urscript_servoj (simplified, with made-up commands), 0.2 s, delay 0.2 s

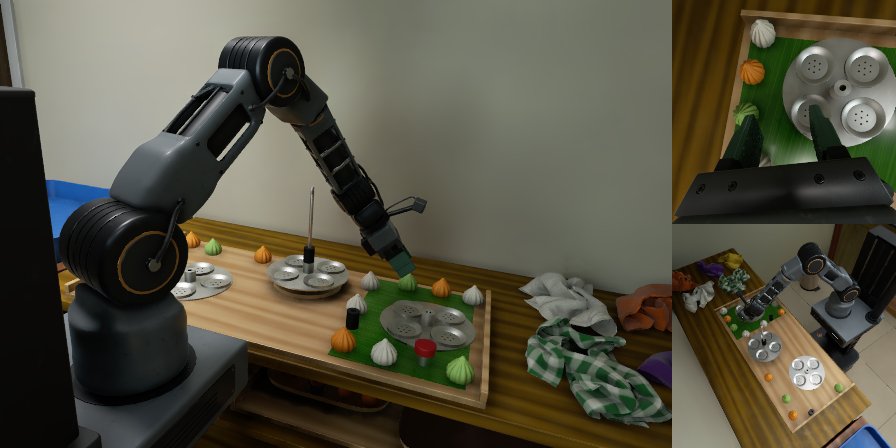R joints 18 39 98 -64 35 -75, 552 -266 107, 20 -61 -77, -95 -32 1, 55. Torso joints 508. Base. Camera -344 -404 466, 91 30 -30, 33 -94 7
servoj([0.3226, 0.6763, 1.7154, -1.1218, 0.6058, -1.3060])
rq_move(107)
set_torso([0.508])
set_base([0.000, 0.000, 0.0000])

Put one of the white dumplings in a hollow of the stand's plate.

servoj([0.4651, 0.9363, 1.2056, -0.7056, 0.7312, -1.7890])
set_base([0.000, 0.000, -0.0002])
